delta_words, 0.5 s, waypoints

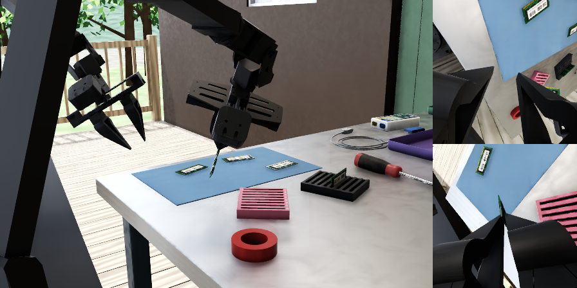R 2 208 759, -26 84 48, 95 32 -4, 3. L -158 214 822, 50 87 1, 87 -50 3, 30. Camera 313, -1 26 96, 100 2 0

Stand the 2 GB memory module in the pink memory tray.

R right 15 down 3 near 12 tipnear 7 ccw 25 tipright 23 close 3 L right 0
